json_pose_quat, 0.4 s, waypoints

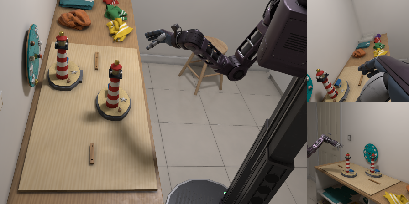R 538 -56 388, 81 26 -53, 31 -95 0, 81, tips 13 -10 103, 18 89 104, 4 90 105, -10 90 102, -23 85 87. Base. Camera 334 1066 1032, 9 -76 -64, -95 -25 17
{"arm": {"position": [0.538, -0.056, 0.388], "rotation": [0.076, -0.863, -0.139, -0.479], "gripper": 0.081, "thumb": [0.013, -0.010, 0.103], "index": [0.018, 0.089, 0.104], "middle": [0.004, 0.090, 0.105], "ring": [-0.010, 0.090, 0.102], "little": [-0.023, 0.085, 0.087]}, "base": [0.000, 0.000, 0.000]}

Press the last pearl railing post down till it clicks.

{"done": true}
